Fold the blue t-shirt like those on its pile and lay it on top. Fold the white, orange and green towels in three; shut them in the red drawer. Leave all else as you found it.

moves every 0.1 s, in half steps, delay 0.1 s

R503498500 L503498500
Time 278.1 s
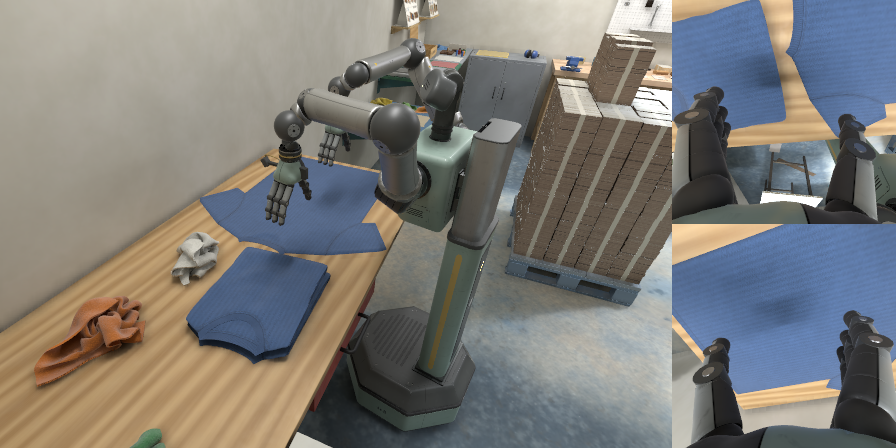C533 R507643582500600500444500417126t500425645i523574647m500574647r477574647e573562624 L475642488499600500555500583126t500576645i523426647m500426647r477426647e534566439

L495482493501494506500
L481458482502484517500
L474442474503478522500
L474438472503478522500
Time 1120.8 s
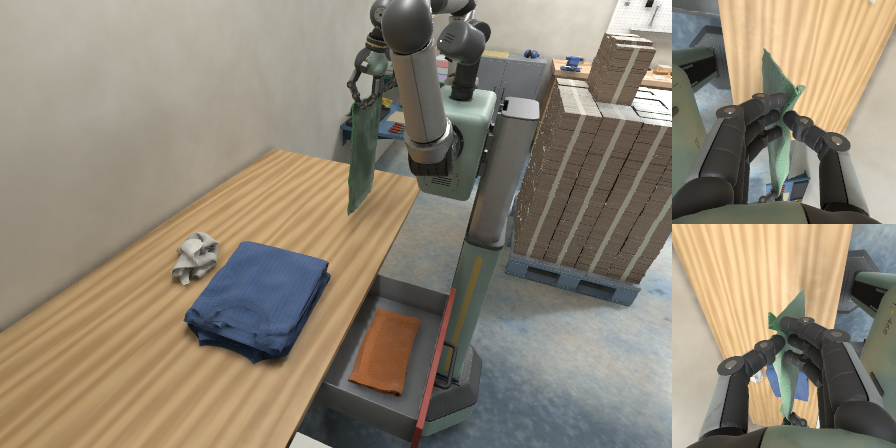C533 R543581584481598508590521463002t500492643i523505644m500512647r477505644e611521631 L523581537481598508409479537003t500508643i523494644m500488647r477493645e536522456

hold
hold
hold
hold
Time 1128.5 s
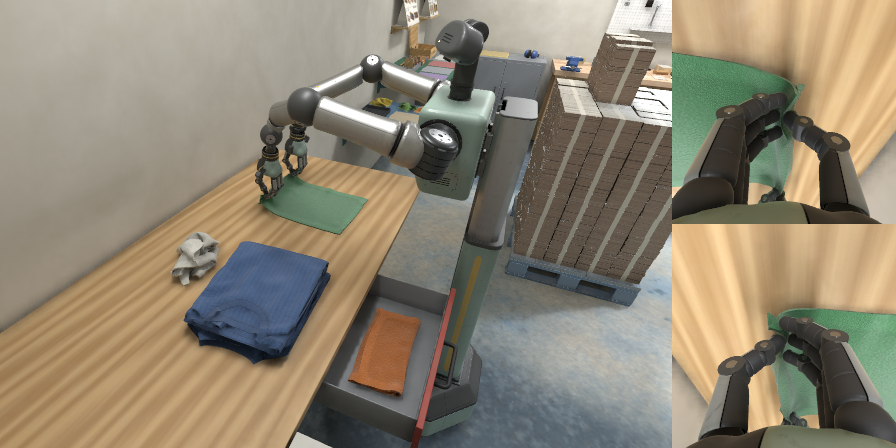C533 R463679618487599505592514463002t500492643i523504645m500512647r477504645e540578632 L443678571487599505409486538003t500508643i523494644m500488647r477493645e486577506

R527474478508506522500 L522476479508504522500
R536470475510504526500 L531472474510504526500
R540476476510502523500 L536476475510504523500
R539484477508502522500 L536482477509502520500
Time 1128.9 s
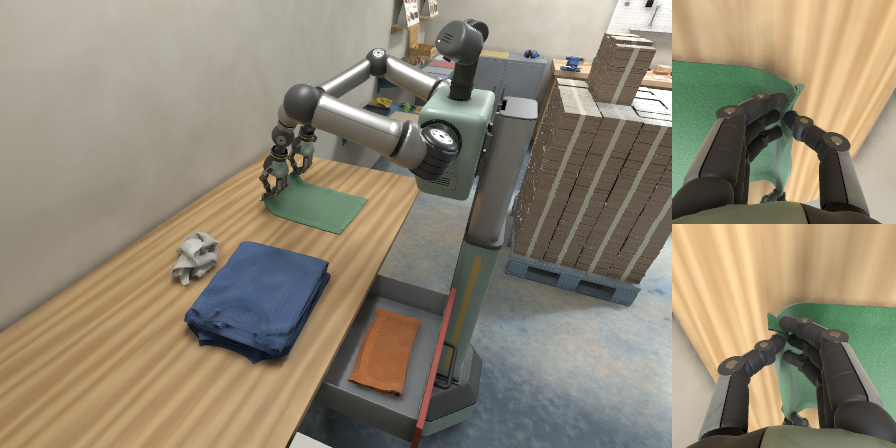C533 R468674614473595512587530461002t500492644i523504645m500512647r477504645e546573638 L447674567473595511413470539003t500508644i523494644m500488647r477493645e485572496

R540490478509500520500 L536488477509500520500i500502500
R540494478509500520500 L537496479509500520500
R542500477509500520500 L540500476509500520500e502494481
R543506475508500519500 L540506476508500519500
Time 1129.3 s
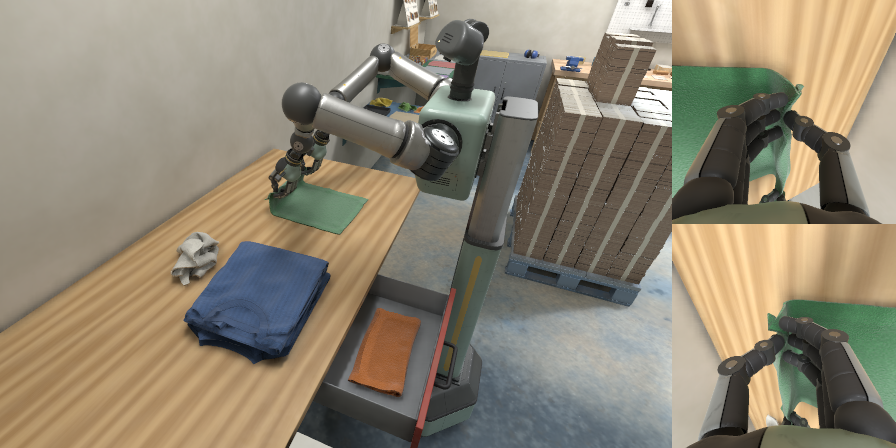C533 R477672609458589518581546463002t500492644i523504645m500512647r477504645e550570642 L455672562458589518419454537003t500509644i523495644m500488647r477493645e485570486

R543510475508500519500e492500491 L540510478508500519500t500490495r500503499
R540514478508500519500e485504483 L537516479508500519500e491526495
R539518480508500519500 L536520480508500519500e487542494
R536524480509500517500 L535524479508500516500e489540504
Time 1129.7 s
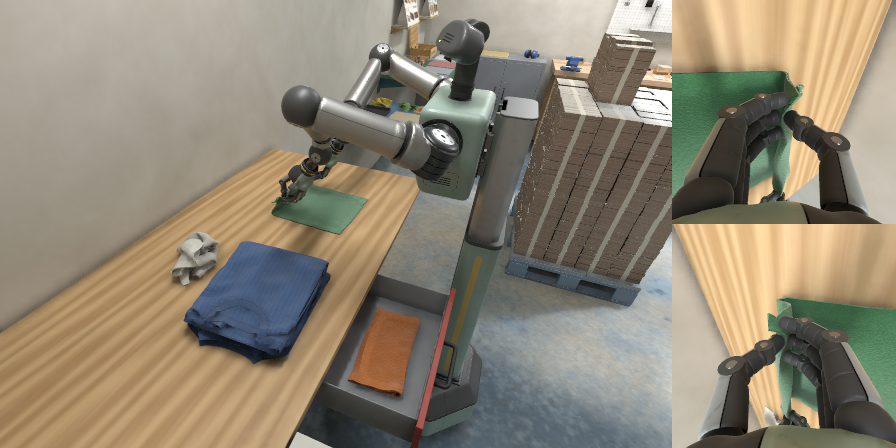C533 R485675604446581523573559466002t500491644i523504645m500512647r477504645e549570641 L463675558446580524427441534003t500509644i523495644m500488647r477494645e484571484

R535528482508500516500 L533526481508500516500e490534515
R534530483506500515500 L532530485506500515500e489544517
R530528488506500512500 L530528488506500512500e489554514
R519518492 L519516492e492540507
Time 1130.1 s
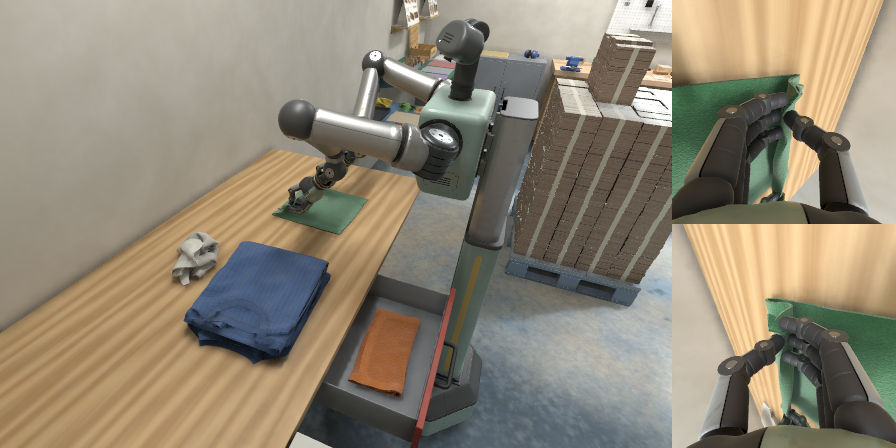C533 R492681600436572527566569470002t500491644i523504645m500511647r477504645e542575634 L469681554437572528434431530003t500509644i523495644m500489647r477494644e482579486

R508504496503500502500 L507502498500498503500
R503498500502500501500 L503498500
hold
hold
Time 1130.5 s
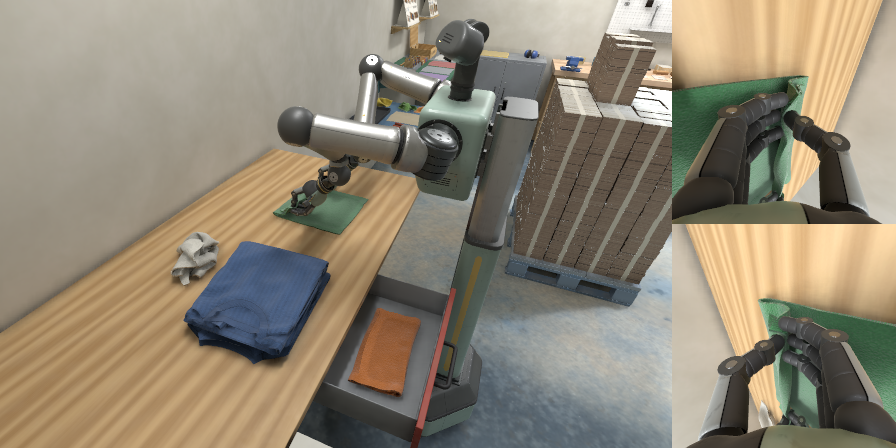C533 R493683600435571528564571471002t500491644i523504645m500511647r477504645e540577630 L470682553435571528436429529003t500509644i523495644m500489647r477494644e481584488

hold
R504496498 L503498500
L506496499
R504496498
hold
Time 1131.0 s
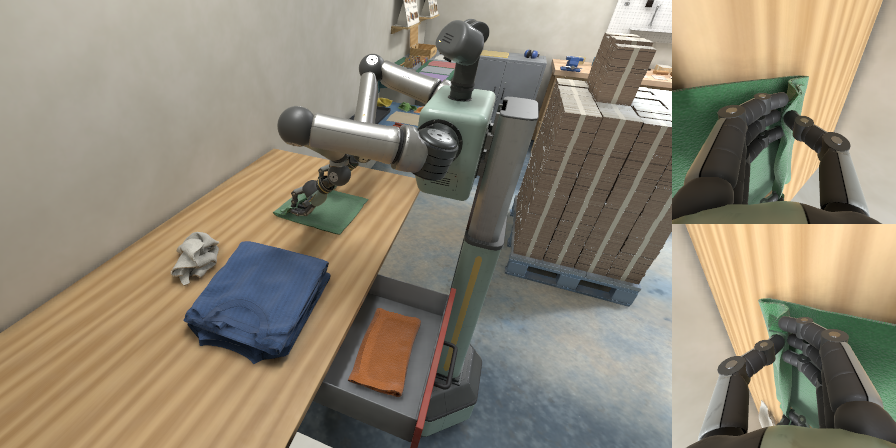C533 R494682600435571528564571471002t500491644i523504645m500511647r477504645e540577630 L471682553435571528436429529003t500509644i523495644m500489647r477494644e481584488

hold
hold
L503498500502502501500t500490496r500502500
R503498500500500503500t500505498i500502501m500494498r500501501 L503496500503502502500t500495498i500498501m500506498r500499501
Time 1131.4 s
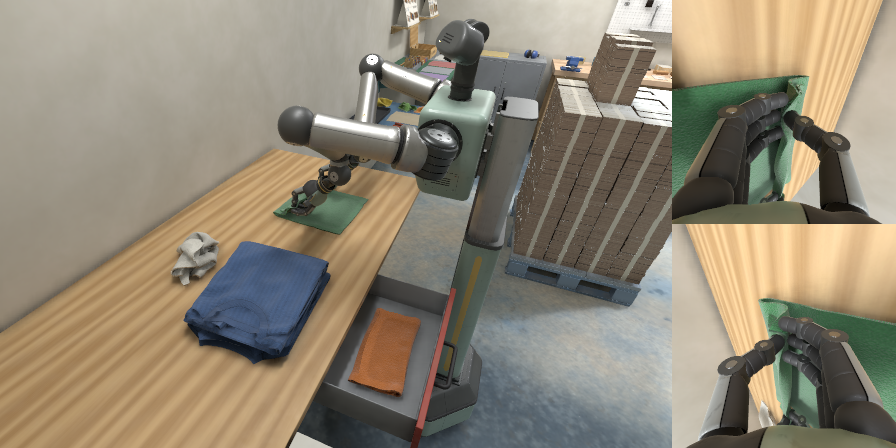C533 R494682599435571528564571471002t500491644i523504645m500511647r477504645e540577630 L471682553435571528436429530003t500509644i523495644m500489647r477494644e481584488

R504496498502500504500t500498500i500507501m500499499r500506501 L504496498502500504500t500502500i500494502m500501499r500495502
R504496498503500502500t500496501i500507502r500507502 L504496498502500504500t500504501i500494502
R503496500503500502500t500492501i500509501m500503499r500509501 Lt500508500i500492501m500497499r500492501
R503496500502500504500t500495501i500504501m500501500r500504501 L504496498503500502500t500505501i500497501m500499500r500497501
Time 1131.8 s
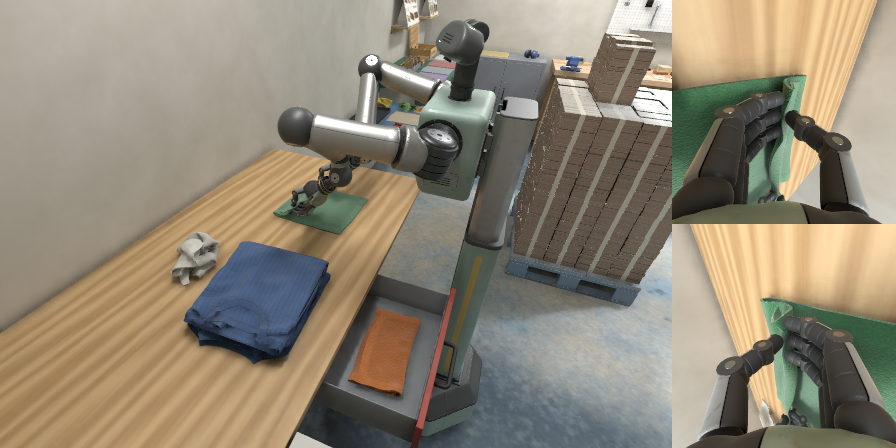C533 R494682599434569529563572472005t500489644i523509646m500511647r477509646e539577628 L471682553434569529437427529005t500511645i523490646m500489647r477490646e481584488

R504498498502500504500t500494500i500505500m500504500r500505500 Lt500506500i500495500m500496500r500496500
R504498498t500498500i500502500m500502500r500502500 Lt500502500i500498500m500498500r500499500
R502496501498502496500t500495500i500505500m500505500r500505500 L501496498498500496500t500504500i500495500m500495500r500495500
R500494503496502489500t500498500i500502500m500502500r500502500 L500494500495500491500t500501500i500498500m500498500r500498500
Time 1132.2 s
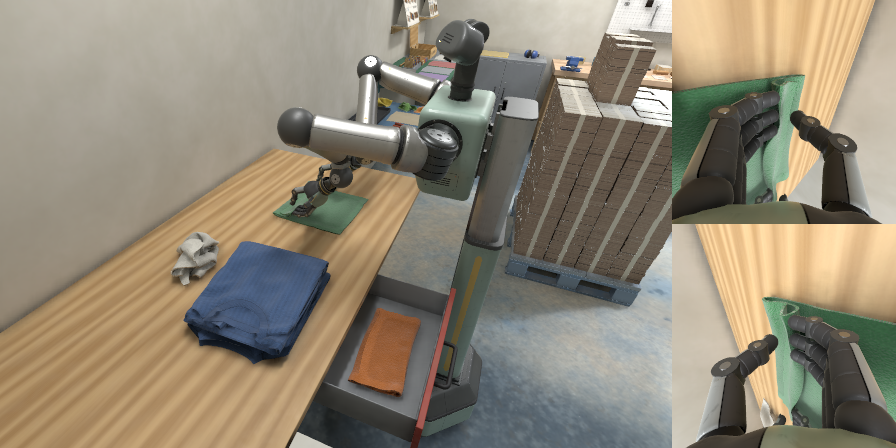C533 R494682599433568530562574472013t500484645i523514646m500514646r477514646e538578626 L471681553433568530438427528013t500517645i523486646m500486646r477486647e481585487

R500494500496500486500t500495500i500505500m500505500r500505500 L500494503494500488500t500504500i500495500m500495500r500495500
R500496500494500485500t500498500i500502500m500502500r500502500 L500494503493500487500t500502500i500498500m500499500r500499500
R500496500493500487500t500495500i500505500m500505500r500505500 L500494503493500487500t500505500i500495500m500496500r500496500
R499494502493500487500t500498500i500502500m500502500r500502500 L499494502494500485500t500502500i500499500m500499500r500499500
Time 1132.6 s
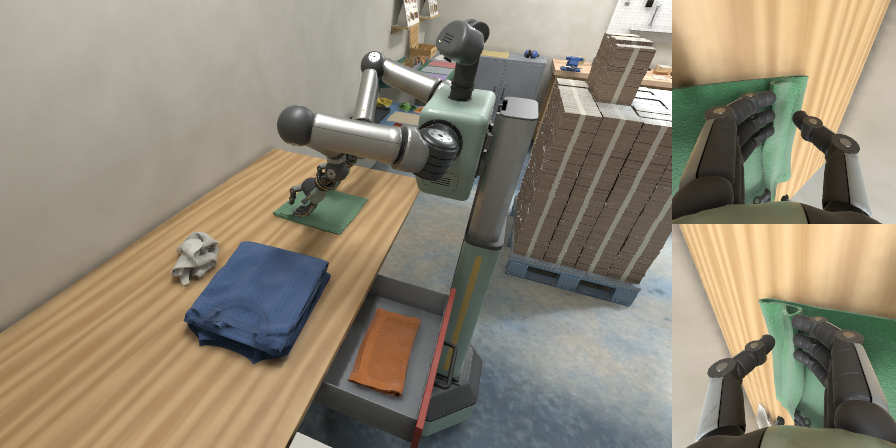C533 R494681599439574528568567470020t500480645i523518646m500518646r477518646e541575632 L471681553439575527432433531020t500519645i523482646m500482646r477482647e482582483

R500494503493500487500t500495500i500505500m500504500r500505500 L499494502494500485500t500505500i500496500m500495500r500495500
R500494500493500487500t500498500i500502500m500501500r500502500 L499494502494500488500t500501500i500499500m500498500r500498500
R500496500494500485500t500495500i500505500m500504500r500505500 L500496500494500488500t500504500i500495500m500495500r500495500
R499496502494500485500t500498500i500502500m500502500r500501500 L499496502494500485500t500501500i500498500m500499500r500499500
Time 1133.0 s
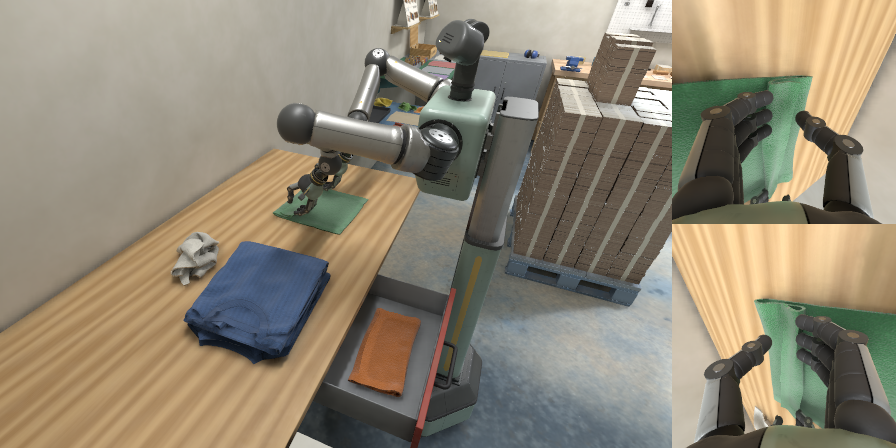C533 R493680600449583523575556466028t500476645i523522646m500522647r477522646e545573637 L470680553448583523425443534027t500523645i523479647m500479646r477478647e482580480

R496496502491500480500t500495500i500505500m500505500r500504500 L496496502491500480500t500505500i500495500m500496500r500496500e502488497
R495498503489500476500t500498500i500501500m500502500r500501500 L493496502489500476500t500502500i500499500m500499500r500499500
R495498503487500474500t500495500i500504500m500505500r500505500 L493496505487500474500t500505500i500496500m500496500r500496500
R496500502487500474500t500499500i500501500m500502500r500502500 L492498504487500474500t500501500i500499500m500499500r500499500
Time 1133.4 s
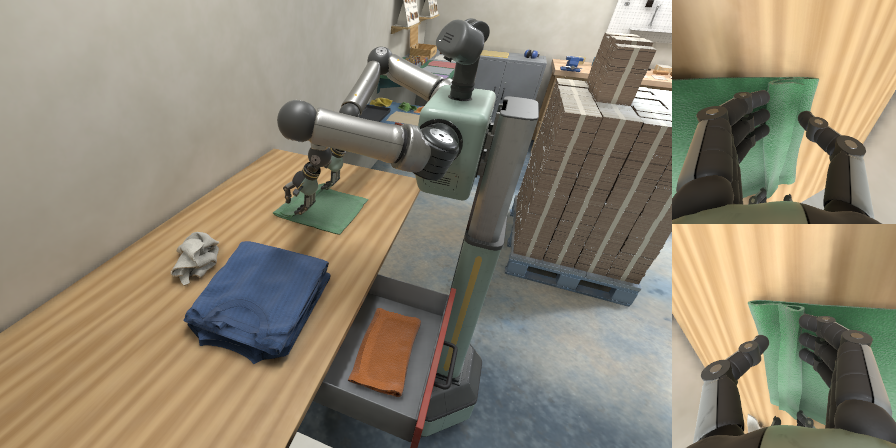C533 R492680600463591517583541463035t500473645i523526646m500525647r477525646e548573641 L469680554463591517417459537033t500526645i523475647m500476647r477476647e483578479

R496498505488500473500t500496500i500505500m500505500r500505500 L491498505488500473500t500504500i500496500m500496500r500496500
R496498502489500476500t500493500i500507500m500507500r500507500e497500495 L492498504489500476500t500507500i500493500m500493500r500493500
R497498500493500487500m500506500 L496498502494500485500t500508500i500492500m500492500r500492500
R503498500498500496500
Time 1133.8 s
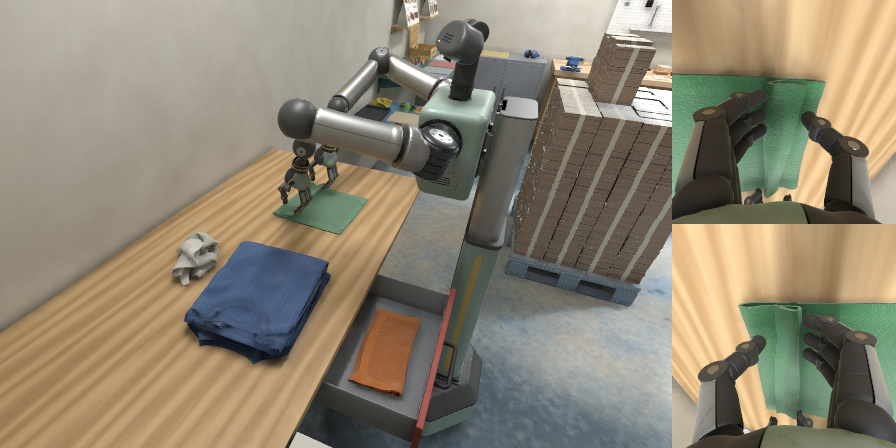C533 R491680600480598509589521460046t500468645i523531647m500531647r477531647e549573642 L467680554481598509411479540043t500531645i523470647m500470647r477470647e482578482

R504498498 Li500497500
hold
R502498501500500497500t500498500i500502500m500502500r500501500 L502498501498500499500i500499500m500499500
R498500503496500489500t500497500i500503500m500503500r500502500 L496498502493500489500t500503500i500498500m500497500r500497500
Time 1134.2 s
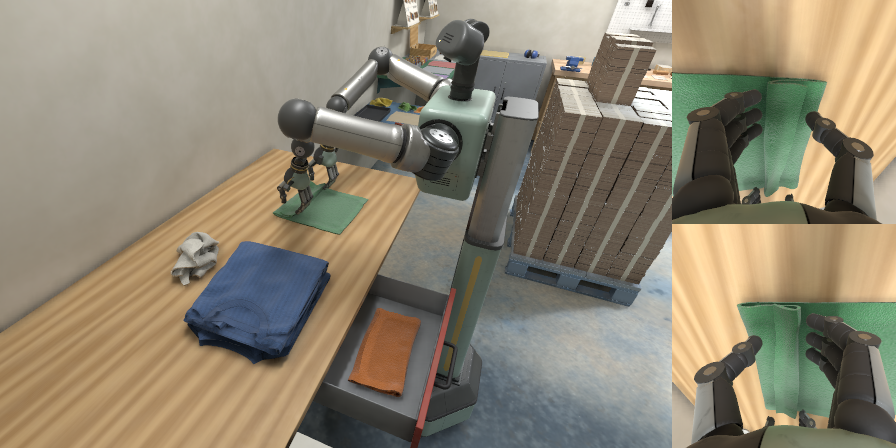C533 R491680600481598508589520460051t500465645i523534646m500534647r477534646e549573642 L467680554482598509411480540051t500535645i523466647m500466647r477466647e482578482

R495500503491500480500 L493500502491500480500
R498502503489500476500r500502500 L495502503489500476500i500498500m500498500
R499502502489502476500t500499500r500501500 L499504502489500476500t500501500i500499500r500499500
R501504498489502476500 L501504498489500476500
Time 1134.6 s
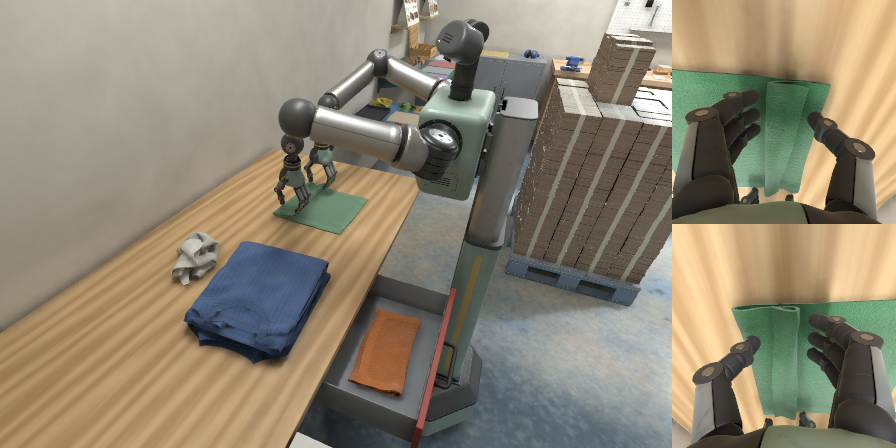C533 R490681601497600502591504459056t500462645i523536646m500536647r477536646e547574640 L466680555497600501409496541056t500537645i523464647m500464647r477464647e482578487

R504504498489500476500 L502504497489500476500
R503504500489500476500 L503504500489500476500
R503504500489500476500 L503506500489500476500
R508506496489500476500 L508506496489500476500e509508559
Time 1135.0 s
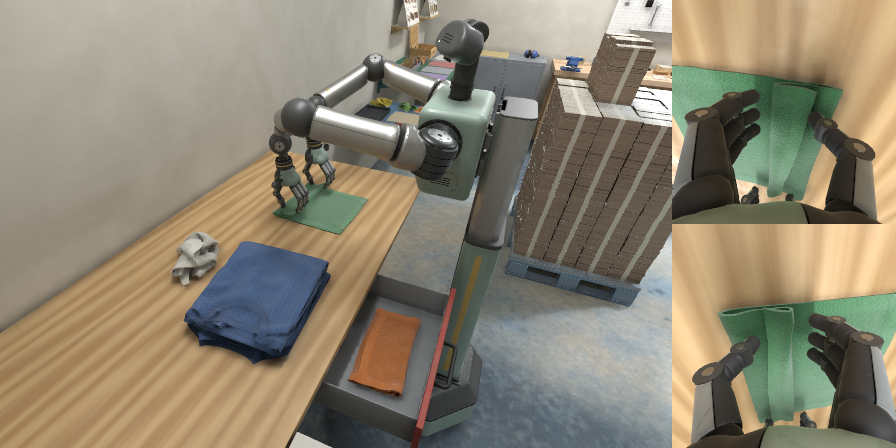C533 R491682601515599493590483459056t500462645i523536646m500536647r477536646e543578636 L467682554516598493410517540056t500537645i523464647m500464647r477464647e483581495

R514506496490500477500 L512504494491500480500e512500556
R519502492 L523500490494500488500e507494526
R524500489498500496500 L532500485
R527498488 L537498483
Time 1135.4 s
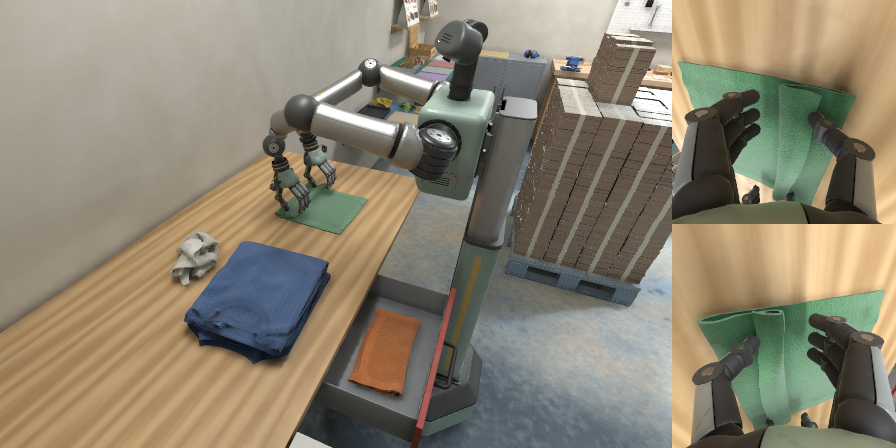C533 R494683599528595487587469461056t500462645i523536646m500536647r477536646e539581631 L470683553528595488413531539056t500537645i523464647m500464647r477464647e484581504

R527498488 L538498484
R529500490 L535500485
R532500489 L535500485
R534500486 L534498486
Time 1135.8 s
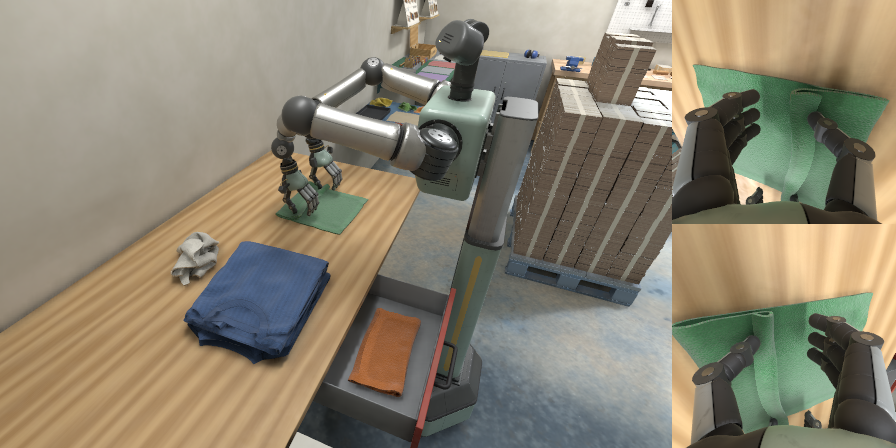C533 R500683597528595487587469461056t500462645i523536646m500536647r477536646e541581634 L478683550528595488413530539056t500537645i523464647m500464647r477464647e483580497

R535498485 L535498485
R535498485 L535498485
R537500486 L535498485
R537500486 L535498485
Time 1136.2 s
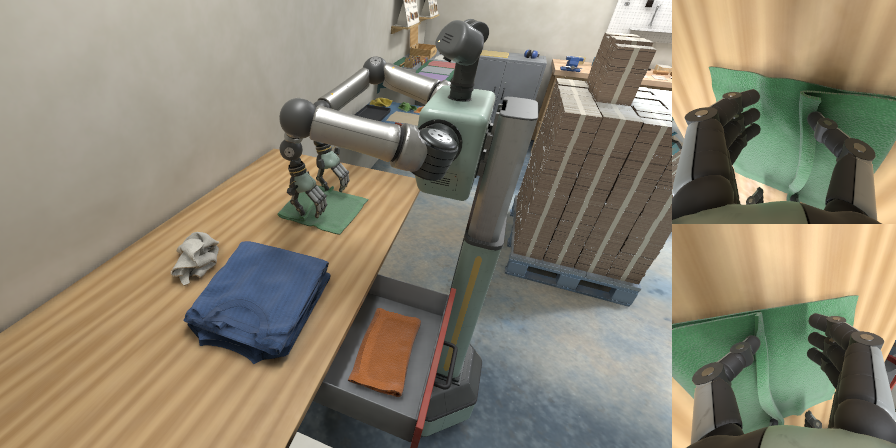C533 R507683594528595487587469461056t500462645i523536646m500536647r477536646e544581639 L485683547528595488413530539056t500537645i523464647m500464647r477464647e482580492

R534498486e507496508 L535498485
R534498486502500501500 L535498485
R537498486502500504500t500501500 L535498485500500503500m500501500r500501500
R537496486502500507500i500499500m500499500 L535498485502500507500
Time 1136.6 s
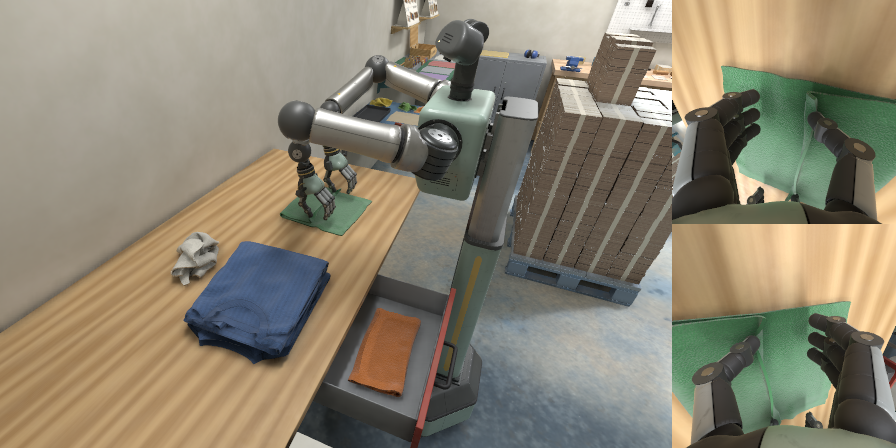C533 R514683590527595488587470461056t500462645i523536646m500536647r477536646e546580642 L492683543528595488413530539056t500538645i523464647m500464647r477464647e482580487

R534496486504500508500 L534496486505500509500
R523496490502500507500 L522496492
L508498496500500503500t500499500
hold
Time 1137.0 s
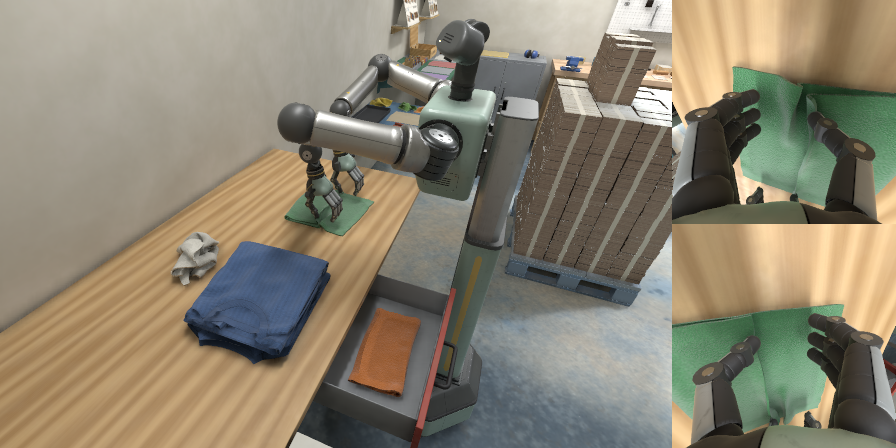C533 R520683588522597490588476460055t500463645i523536646m500536647r477536646e549580645 L498682541523597490412525540055t500538645i523464647m500465647r477464647e482580482

hold
L503498500
hold
L504498498
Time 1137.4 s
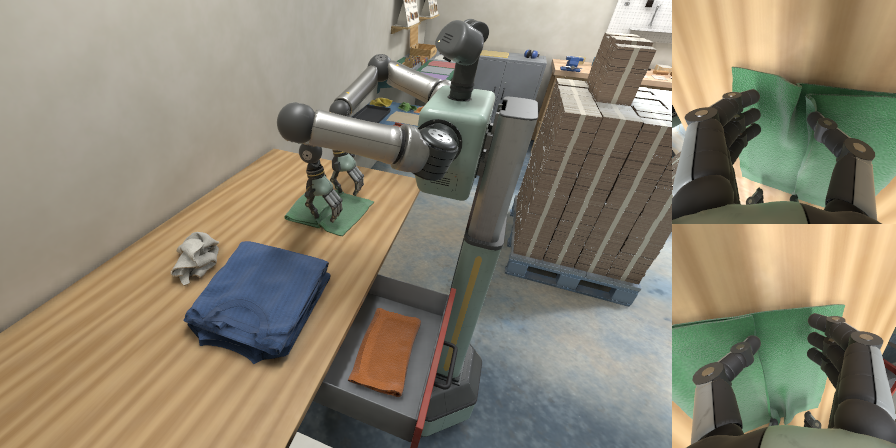C533 R520683588522597489588475460055t500463645i523536646m500536647r477536646e549580645 L498683541522597490412525540055t500537645i523464647m500465647r477464647e482580482

L504498498
hold
hold
L487490507504500508500
L473482514508500516500t500498500i500502500m500502500r500502500e504480498
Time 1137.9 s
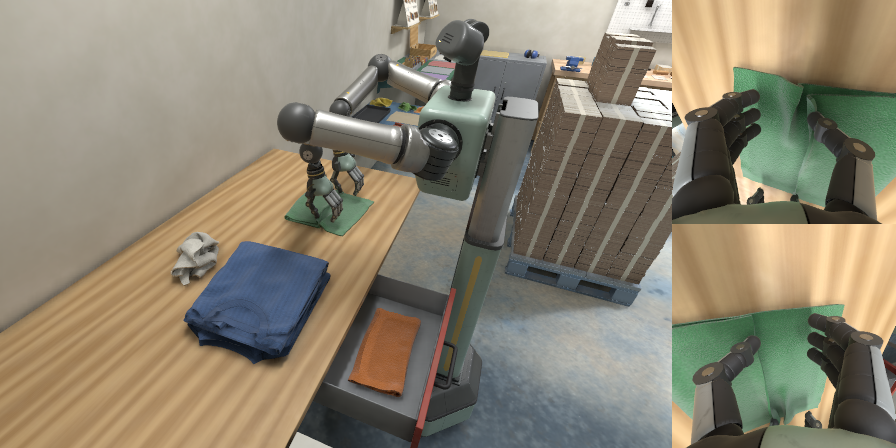C533 R520683588522597489588475460055t500463645i523536646m500536647r477536646e549580645 L498682541522597490412524540055t500537645i523464647m500465647r477464647e482580482

L473484514i500501500m500501500e503482505
L478494511t500494499i500503500m500503500r500504499
L478500511t500497500r500503500
L480500509t500495500i500505500m500505500r500505500
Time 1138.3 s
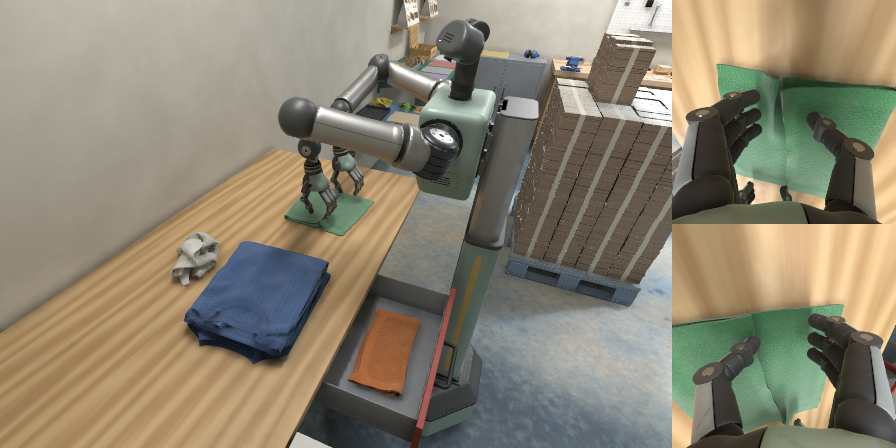C533 R520683588522597489588475460055t500463645i523536646m500536647r477536646e549580645 L492680544515599493410517540052t500535645i523465647m500466647r477466647e483577482

L483498509498500499500t500496500i500505500m500505500r500505500
L483498509t500495500i500505500m500505500r500505500
L481498511t500495500i500505500m500505500r500505500
L480498509501500498500t500495500i500505500m500505500r500505500
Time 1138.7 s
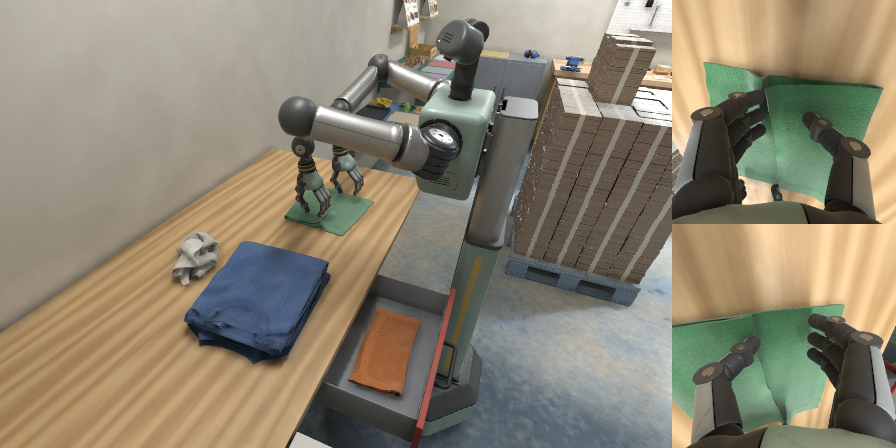C533 R520683588522597489588475460055t500463645i523536646m500536647r477536646e549580645 L487680546516598492410518540042t500530645i523470647m500471647r477472647e483577485

L480500509t500495500i500505500m500505500r500505500
L483500509t500499500i500501500m500501500r500501500
L491504505t500494499i500503499m500503499r500503499
L499510502t500498500i500503500m500502500r500502500
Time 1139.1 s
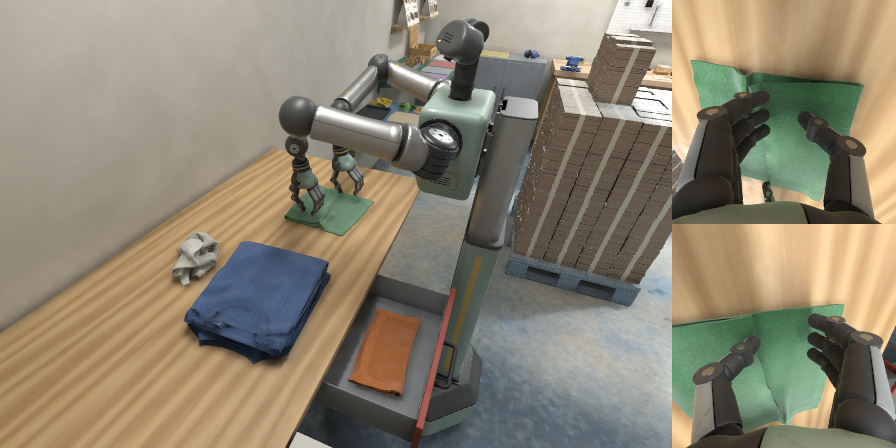C533 R520683588522597489588475460055t500463645i523536646m500536647r477536646e549580645 L482680548517598493410519540032t500526645i523475647m500476647r477477647e483578488

L501514498500500503500t500497500i500502500
L501514498t500500501
L501514498500500503500t500499500
L502514501t500500501i500501500m500501500
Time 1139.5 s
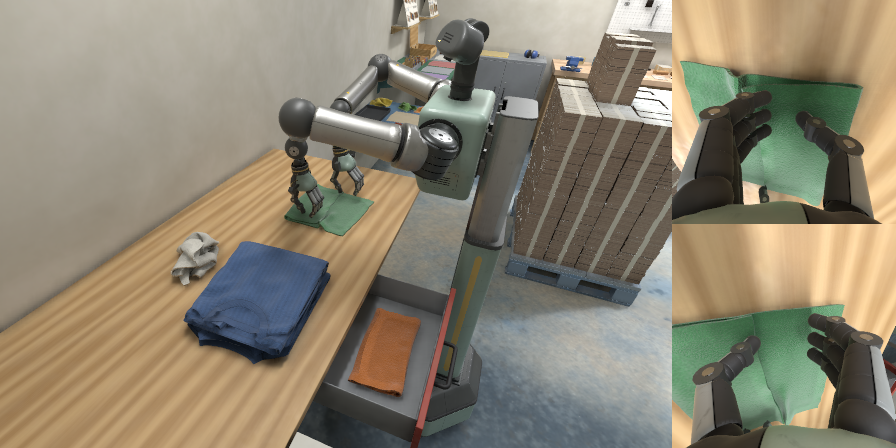C533 R520683588522597489588475460055t500463645i523536646m500536647r477536646e549580645 L482683548516598493410518540028t500523645i523477646m500478647r477478647e482579488

L503514500502500501500t500500501
L503512500503500502500t500502500i500499500m500499500r500498500
L504508498502500504500m500498500
L507502498i500499500m500499500r500499500
